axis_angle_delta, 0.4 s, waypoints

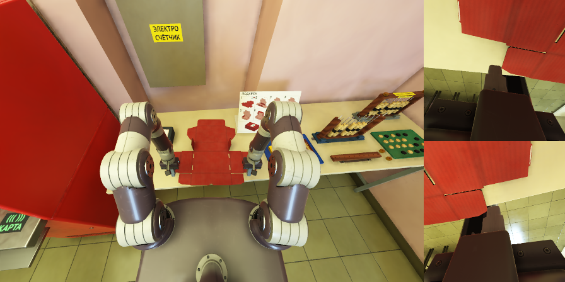R 346 -218 60, -19 1 -98, 1 -100 -1, 0. L 342 227 61, -21 0 -98, 0 -100 0, 0. Base. Head 0 54. Camera 15 0 852, 58 0 -81, 0 -100 0

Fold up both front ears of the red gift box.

right position: -0.2 0.0 -1.0; rotation: -0.64 0.77 -0.04 1.0
left position: 0.0 0.0 -1.0; rotation: 0.64 0.76 -0.08 0.3
base: 0.0 0.0 0.0
